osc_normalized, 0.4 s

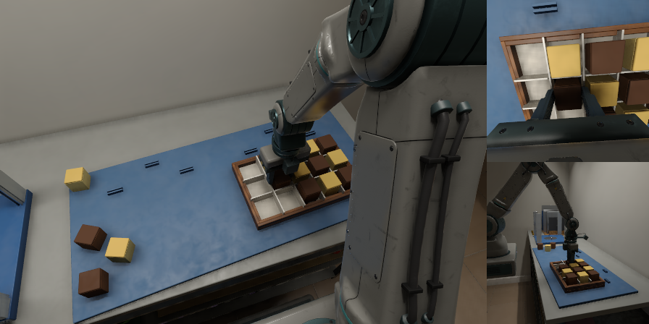R 472 -85 69, 0 0 -100, 5 -100 0, 47. Base. Camera 130 134 696, 54 -18 -82, -31 -95 1

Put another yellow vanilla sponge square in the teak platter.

[-0.002, 0.015, 0.219, 0.000, 0.000, 0.000, 0.14, 0.000, 0.000, 0.000]
